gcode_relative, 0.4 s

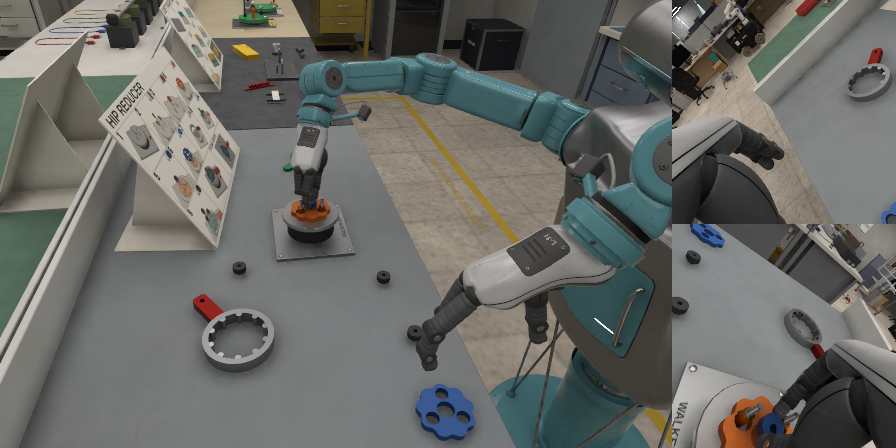R 639 -244 934, 0 0 -100, 50 87 0, 9, tips 16 29 124, 16 63 126, 7 44 64. L 540 232 1061, 1 0 -100, -100 0 -1, 96, tips 15 12 123, 21 -106 124, 4 -106 125. Base. Camera 750 490 1409, -18 -79 -58, -98 19 3

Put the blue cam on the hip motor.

T1 G91 G1 X0.3 Y0.1 Z-8.5 A0.0 B0.0 C0.0 S0.0
